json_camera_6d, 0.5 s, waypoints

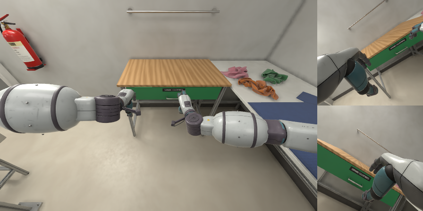R 146 -14 772, -1 5 100, -1 -100 5, 81, tips 21 7 153, 30 109 154, 6 109 155. L -151 5 637, 0 45 90, -1 90 -45, 79, tips 21 -8 153, 30 -108 155, 5 -108 155. Base. Head 0 42. Camera 672, 0 -74 -67
{"right": {"position": [0.146, -0.014, 0.772], "rotation": [-1.000, 0.014, -0.012, -0.014, -0.999, 0.050], "gripper": 0.081, "thumb": [0.021, 0.007, 0.153], "index": [0.030, 0.109, 0.154], "middle": [0.006, 0.109, 0.155]}, "left": {"position": [-0.151, 0.005, 0.637], "rotation": [1.000, 0.010, -0.003, -0.010, 0.895, -0.446], "gripper": 0.079, "thumb": [0.021, -0.008, 0.153], "index": [0.030, -0.108, 0.155], "middle": [0.005, -0.108, 0.155]}, "base": [0.000, 0.000, 0.000], "head": [0.000, 0.734]}

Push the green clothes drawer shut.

{"done": true}
